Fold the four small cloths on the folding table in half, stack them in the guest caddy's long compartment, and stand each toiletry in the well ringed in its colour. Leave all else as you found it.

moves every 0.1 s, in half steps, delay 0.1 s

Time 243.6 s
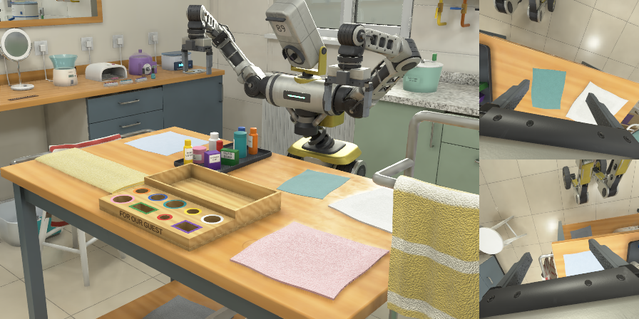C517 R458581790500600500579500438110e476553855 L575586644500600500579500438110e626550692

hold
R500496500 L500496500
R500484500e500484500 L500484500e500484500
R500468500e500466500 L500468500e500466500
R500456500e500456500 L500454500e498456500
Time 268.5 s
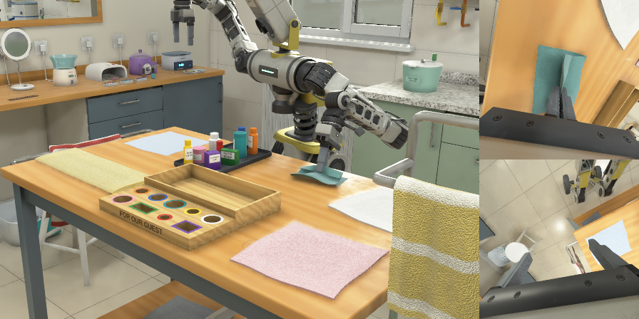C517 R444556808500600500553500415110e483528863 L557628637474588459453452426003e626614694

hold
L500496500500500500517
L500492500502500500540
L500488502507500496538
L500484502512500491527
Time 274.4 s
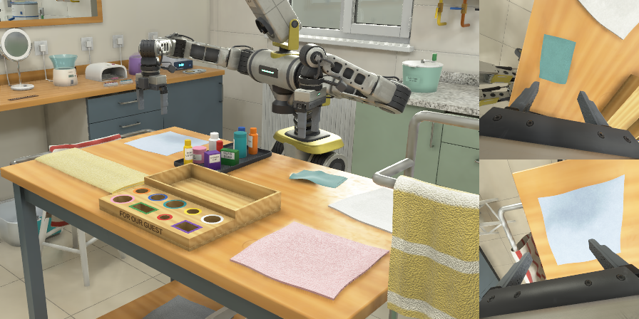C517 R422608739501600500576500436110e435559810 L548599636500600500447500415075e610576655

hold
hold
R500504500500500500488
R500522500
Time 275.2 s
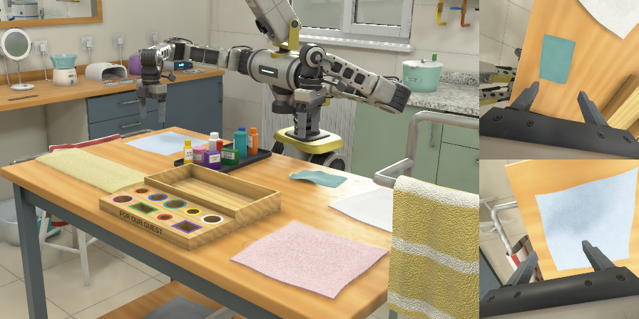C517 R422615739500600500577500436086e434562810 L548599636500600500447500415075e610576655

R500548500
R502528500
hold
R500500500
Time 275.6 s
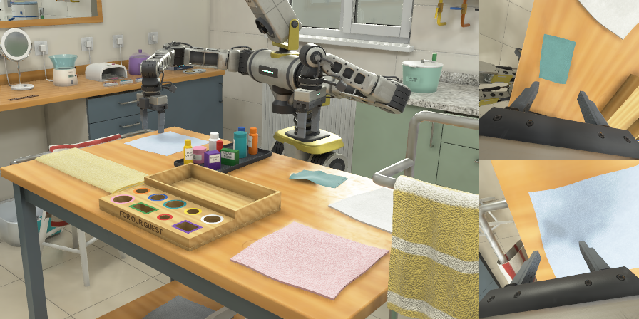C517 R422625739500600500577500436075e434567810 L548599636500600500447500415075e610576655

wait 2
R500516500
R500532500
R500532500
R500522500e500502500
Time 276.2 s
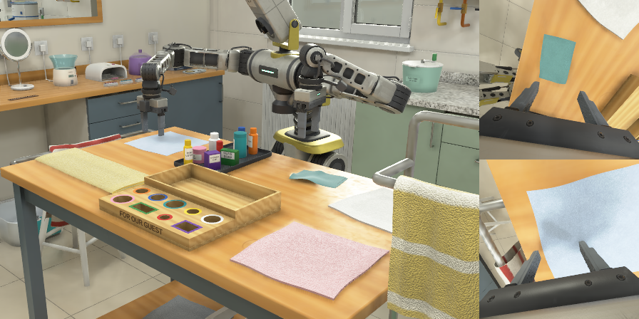C517 R422629739500600500577500436075e433568810 L548599636500600500447500415075e610576655

R500514500
R500508498
R500506500
hold
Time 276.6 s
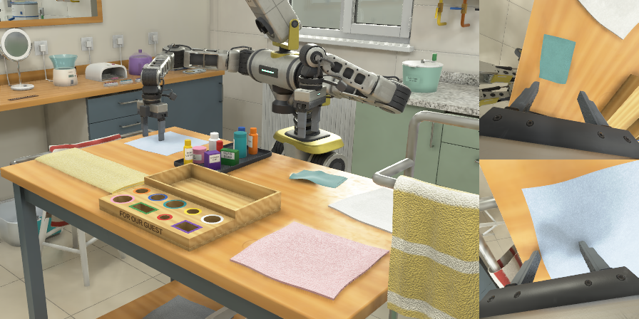C517 R422632739500600500577500436075e433569809 L548599636499600500447500415075e610576655

hold
R498504500500500500493
R500504500
hold
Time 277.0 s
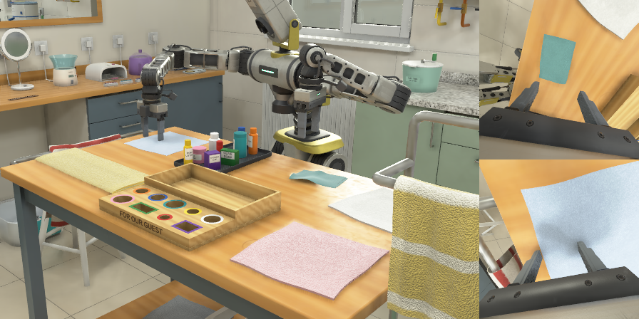C517 R422632738500600499577499436069e433569810 L548599636499600500447500415075e610576655

hold
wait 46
R500502500502500501490
R500502500502500501490
hold
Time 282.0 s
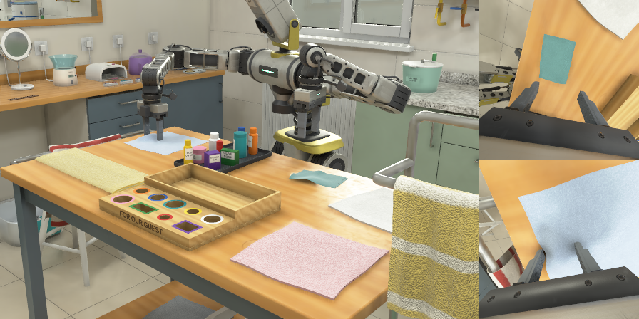C517 R422632738500600500577500436058e433569809 L548599636499600500447500415075e610576655

R500504502500500500503
R500504502500500500494
R500504500500500500490
R500504500
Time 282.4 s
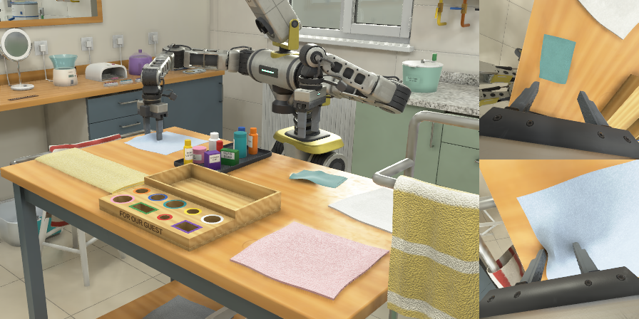C517 R422632738500600499577499436053e433569809 L548599636499600500447500415075e610576655

R500504500502500500503
R500504500502500500494
R500504500500500502490
R500504500500500502496
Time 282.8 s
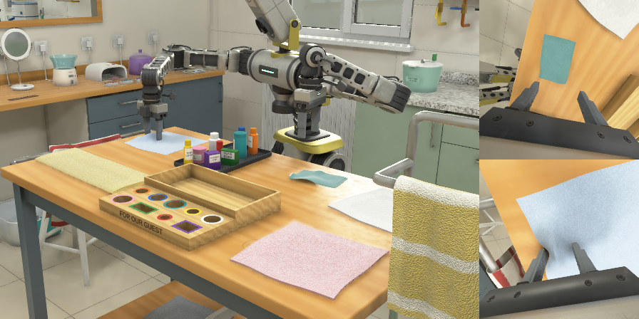C517 R422632738501600500577499436044e433569809 L548599636499600500447500415075e610576655

R500504502502500500503
R500504502502500500494
R500504500500500500490
R502504500
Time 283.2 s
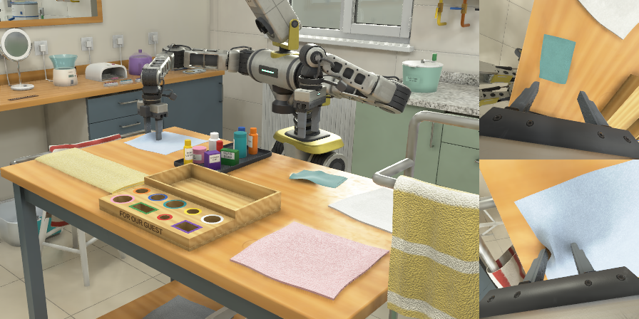C517 R422632738500600500577500436037e433569809 L548599636499600500447500415075e610576655

R500504502500500502503
hold
hold
R500504500502500500493
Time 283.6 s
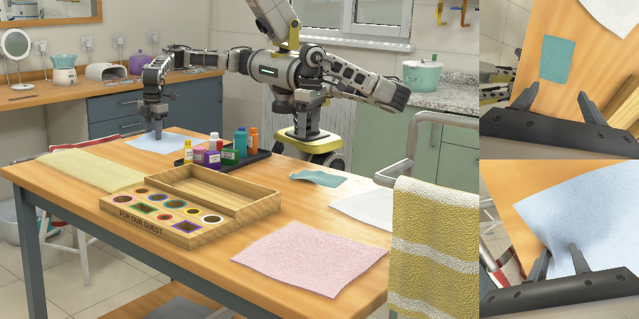C517 R422632738500600499577500436040e433569809 L548599636499600500447500415075e610576655

hold
R502504500
hold
hold
R500504502500500500490
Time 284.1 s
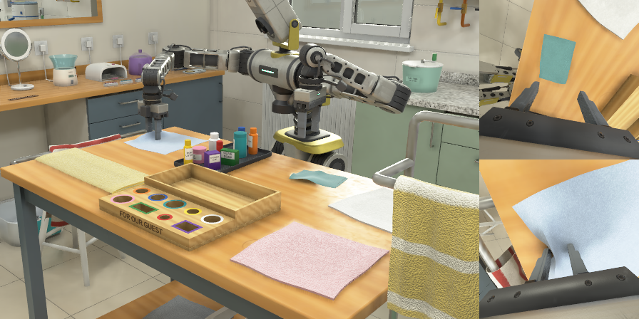C517 R423632738500600500577500436033e433569809 L548599636499600500447500415075e610576655

R500504502500500500490
R500504502500500500503
hold
hold
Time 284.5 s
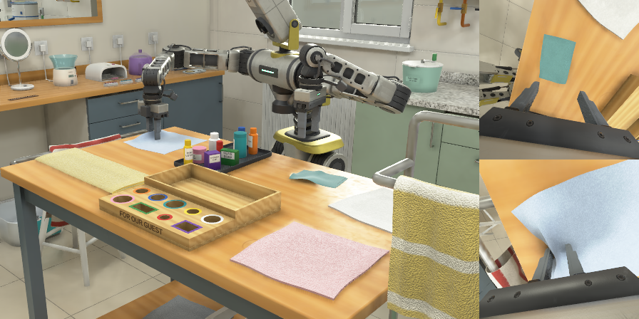C517 R423632738500600499577500436026e433569809 L548599636499600500447500415075e610576655

R500504500502500500490
R500504500502500500490
hold
R500504502500502500503
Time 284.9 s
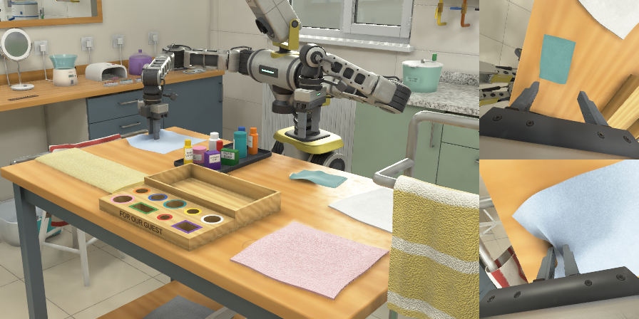C517 R423632738500600500577500436016e433569809 L548599636499600500447500415075e610576655

R500504502500502500494
R502504500500500500493
hold
hold
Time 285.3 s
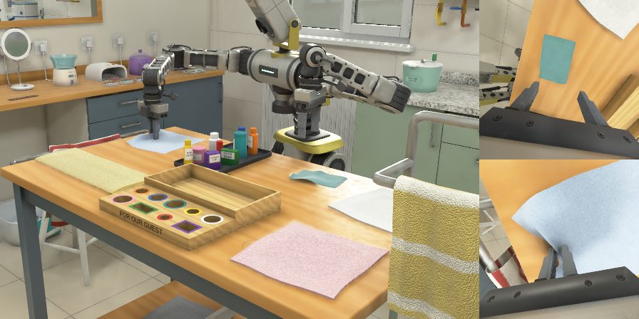C517 R423632738500600499577500436012e433569809 L548599636499600500447500415075e610576655

R500504500502500500494
R502504500502500500494
R502504500500500500494
hold
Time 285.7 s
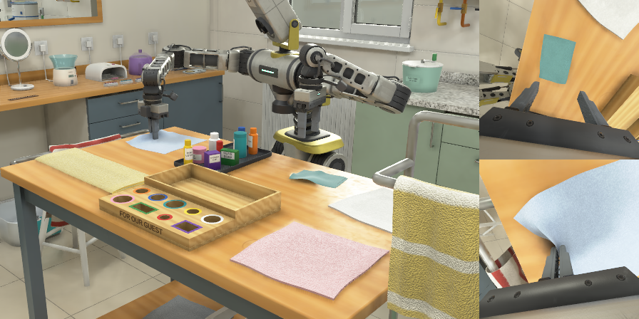C517 R423632737500600500577500436004e433569808 L548599636499600500447500415075e610576655

hold
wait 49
R502484500503500503500
R501464498506500507500
R505456495506500507500
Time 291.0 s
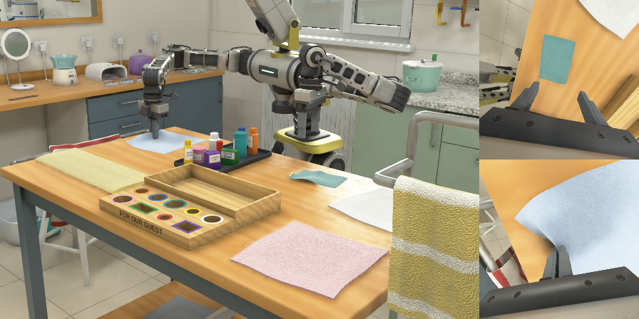C517 R423631737499600501577501436003e433568808 L548599636500600500447500415075e610576655

R509460494506500507500
R510462491506500507500
R512464489508500508500
R515468486508500508500
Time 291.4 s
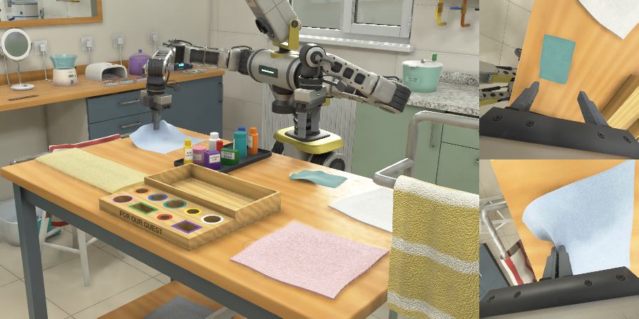C517 R425622736493600505576508436003e434563805 L548599636500600500447500415075e610576655

R517470486506500507500
R519476485506500507500
R520480483506500507500
R522484482506500507500
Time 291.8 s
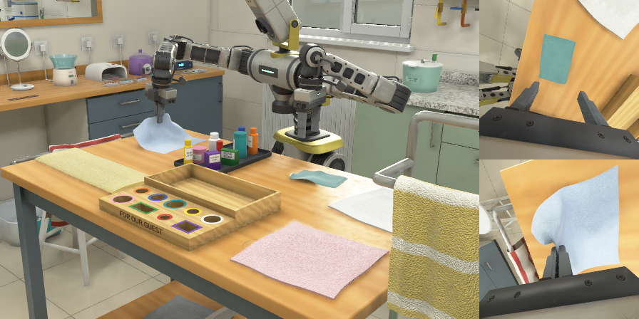C517 R428615733488599511576516437003e435559799 L548599636500600500447500415075e610576655

R522488482506500507500
R522494482506500509500
R520500481506500509500
R520506483506500507500
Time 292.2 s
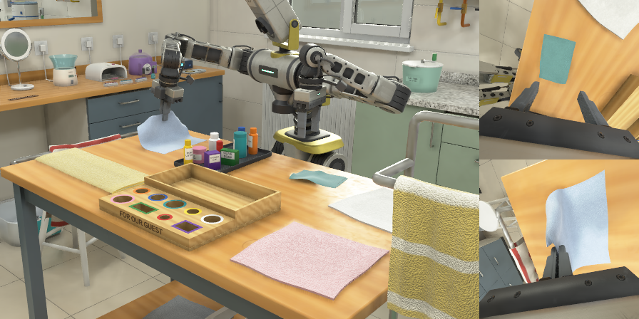C517 R433613729482597515574524438003e437556792 L548599636500600500447500415075e610576655

R519510485505500505500
R512508491503500503500
hold
hold
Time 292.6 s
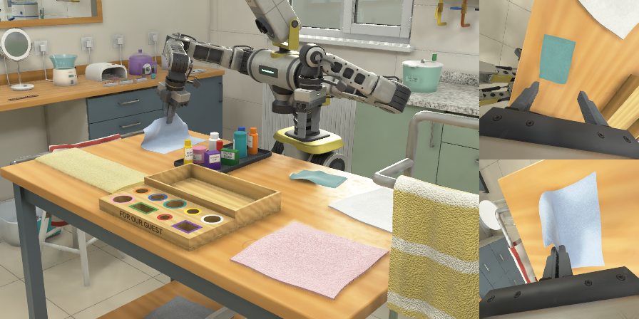C517 R437614725477596519573529438003e439556786 L548599636500600500447500415075e610576655

hold
hold
hold
hold
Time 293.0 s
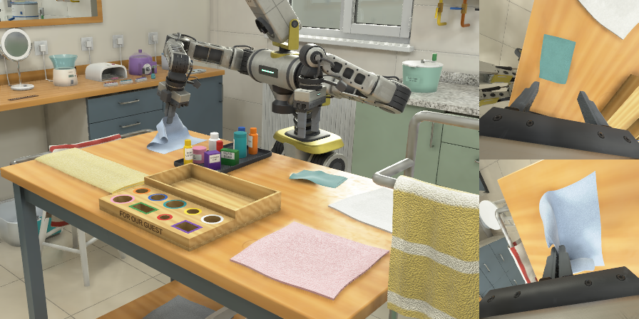C517 R437614725477596519573529438003e439556786 L548599636500600500447500415075e610576655

hold
hold
hold
hold
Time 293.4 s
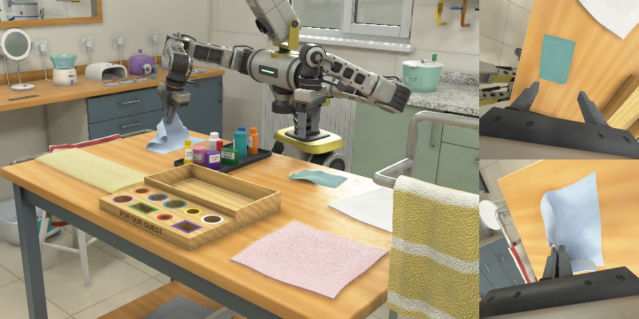C517 R437614725477596519573529438003e439556786 L548599636500600500447500415075e610576655

hold
hold
hold
hold
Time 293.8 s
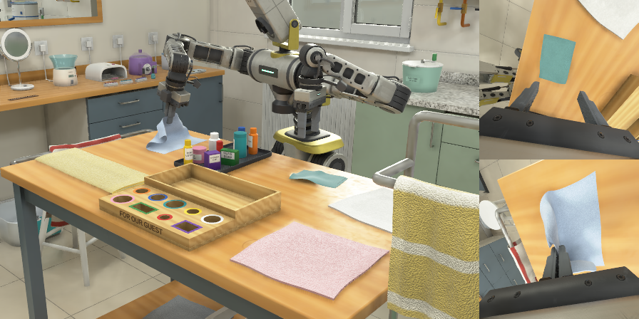C517 R437614725477596519573529438003e439556786 L548599636500600500447500415075e610576655

hold
hold
hold
hold
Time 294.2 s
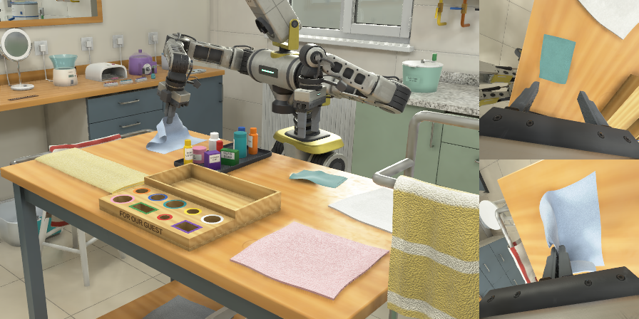C517 R437614725477596519573529438003e439556786 L548599636500600500447500415075e610576655

hold
hold
hold
hold
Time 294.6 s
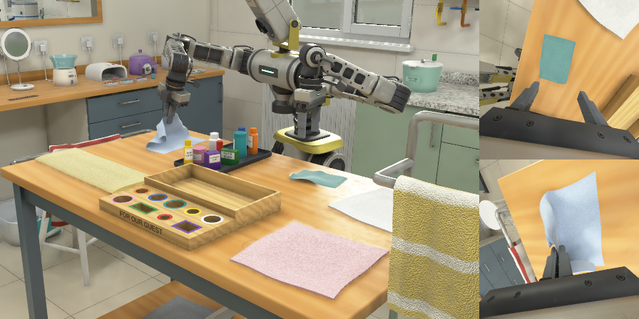C517 R437614725477596519573529438003e439556786 L548599636500600500447500415075e610576655

hold
hold
hold
R502502500502500501500
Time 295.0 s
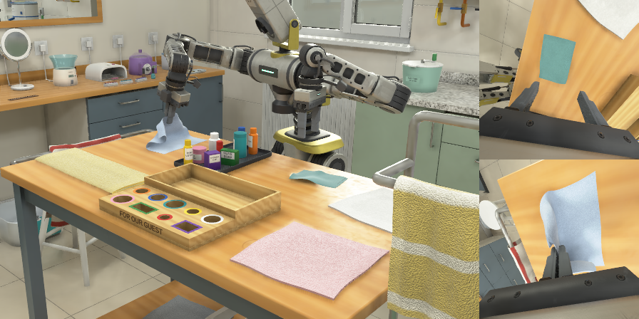C517 R437614725477596519573529438003e439556786 L548599636500600500447500415075e610576655

R509510494503500503500
R513518486505500505500
R515524486506500507500
R514528488506500509500
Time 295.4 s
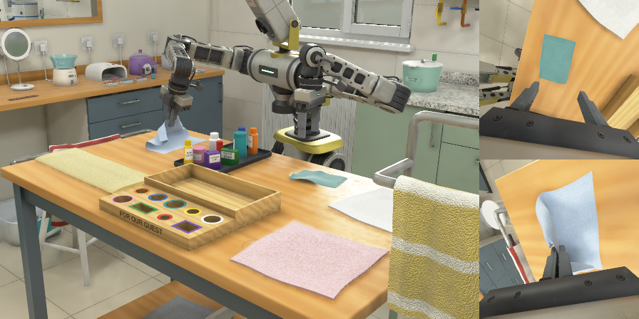C517 R439617724475594522572533439003e440557783 L548599636500600500447500415075e610576655

R512532491506500509500
R509536494506500507500
R505538495506500507500
R503536497506500507500
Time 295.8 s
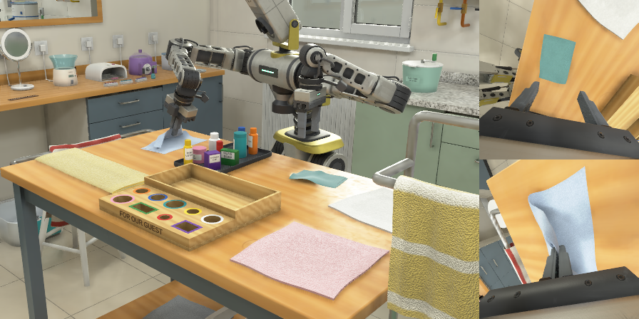C517 R441623722470592526570540441003e442560777 L548599636500600500447500415075e610576655

R504522499
R502506500500500502500
hold
hold
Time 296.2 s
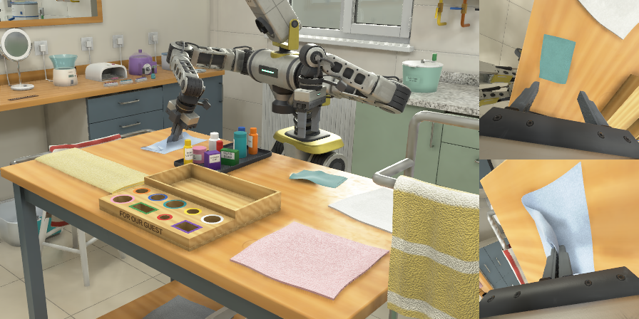C517 R442628722467590528569544442003e443562774 L548599636500600500447500415075e610576655

R500496498500500500518
R500492500500500498540
R502488500494500493532
R501484498491500488523e491486523
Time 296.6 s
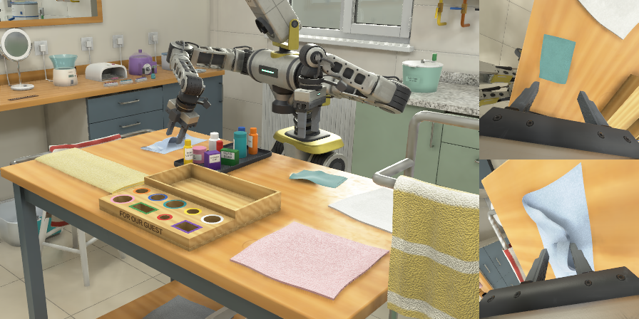C517 R442627721468591527569542442045e443562774 L548599636500600500447500415075e610576655

R500476498486500483500
R499468502483500480510
R497456505480500476500
R493446504479500474500
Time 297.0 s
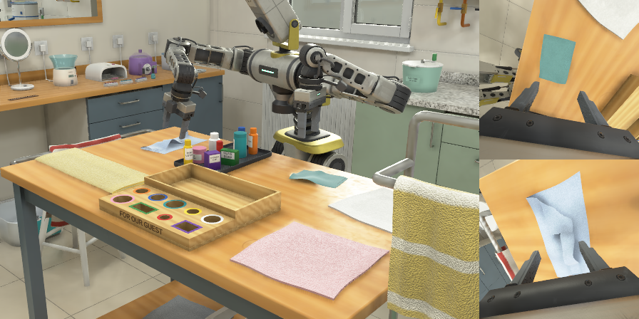C517 R442622721478596518573528438075e440559781 L548599636499600500447500415075e610576655

R493448504479500472500
R493456506479500474500
R497476505486500485500
hold
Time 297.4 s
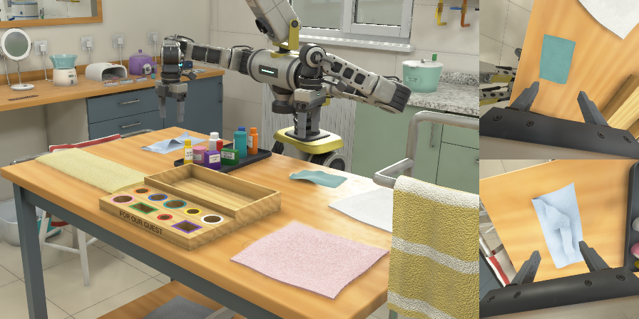C517 R440610723499600500577501436075e437559793 L548599636500600500447500415075e610576655

R500500498
hold
hold
hold
R508516492
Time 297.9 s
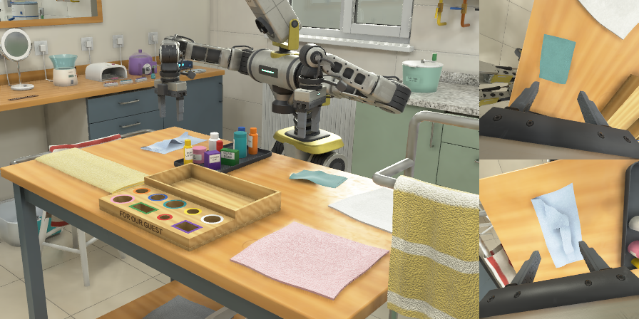C517 R441610722500600500577500436075e436559795 L548599636500600500447500415075e610576655

R514534482
R517542477
R517544477
R516548480
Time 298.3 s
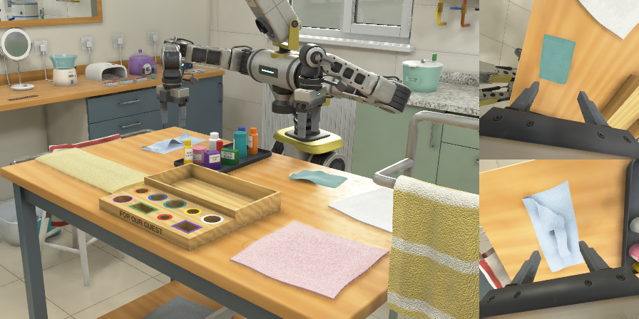C517 R443616719500600500577500436075e437561791 L548599636500600500447500415075e610576655

R512550483500500500500
R508546490
R505542495
R509524494
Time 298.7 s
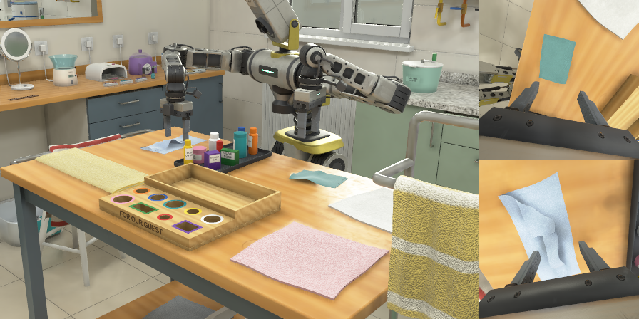C517 R446627716500600500577500436075e437567787 L548599636500600500447500415075e610576655

R514506490
R514492488
R512486491
R512486491
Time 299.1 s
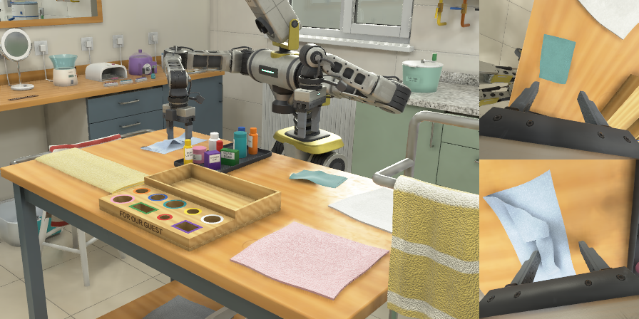C517 R448630714500600500577500436075e438568785 L548599636500600500447500415075e610576655

R514488488
R517490486
R519494485
R521500485
